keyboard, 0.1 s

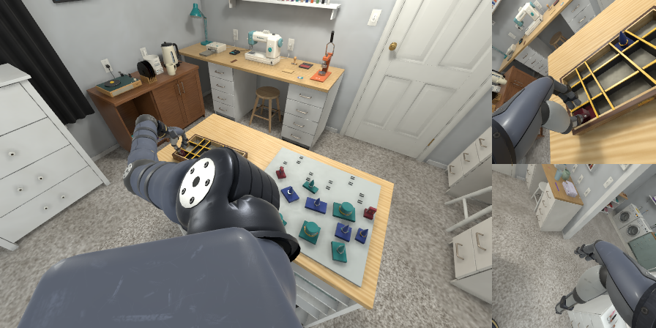R 459 248 -108, 0 100 0, 98 0 19, 96, tips 15 -12 123, 21 106 124, 4 106 125, -13 107 122, -28 104 102. L -306 610 692, 0 100 2, -44 1 -90, 16, tips 14 -31 125, 24 -62 125, 6 -63 125, -10 -43 56, -22 -42 51. Base. Head 79 46. Camera 1541, 0 72 69, 100 0 0

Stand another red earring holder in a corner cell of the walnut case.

L> d14 r7 s12 e3 z5 ring 0 0 2 little 0 0 2
